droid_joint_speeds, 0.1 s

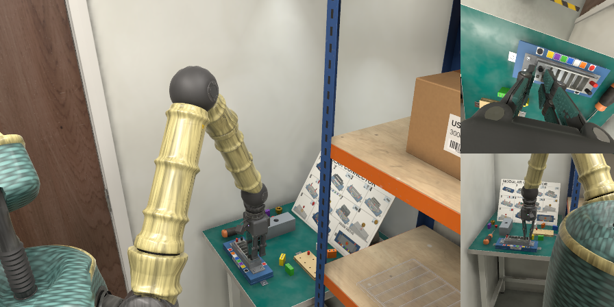R joints 151 14 -31 122 9 -27 29, 532 -528 89, 1 0 -100, 94 34 0, 18. Torso joints 562. Camera -611 -378 1009, 90 -6 -43, -10 -99 -6

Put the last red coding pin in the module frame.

[0.08, -0.08, -0.20, -0.17, 0.15, -0.32, 0.22, 0.84, -0.001]
